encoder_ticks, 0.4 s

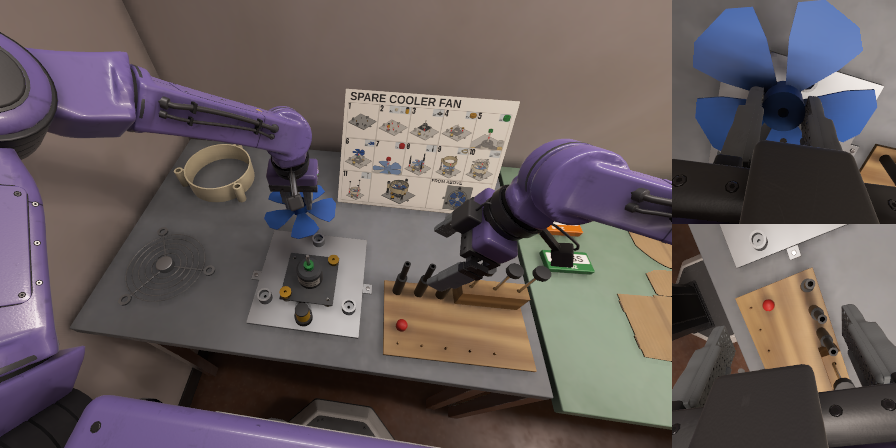R joints 125 62 64 130 -46 -75 2, 393 -128 253, 6 37 -93, 99 -16 0, 94. L joints 129 19 33 96 -40 -57 69, 550 152 157, 13 2 -99, 11 -99 0, 35. Torso joints 774. Base. Head 8 54. Camera 123 9 681, 58 8 -81, 13 -99 0
3475,2758,2775,3531,1526,1195,2069,94,3516,2262,2427,3136,1593,1397,2836,35,774,0,0,2048,2135,2662

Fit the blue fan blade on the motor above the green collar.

3475,2758,2774,3532,1524,1196,2069,94,3680,2242,2429,3375,1593,1450,3000,27,775,0,0,2048,2135,2662
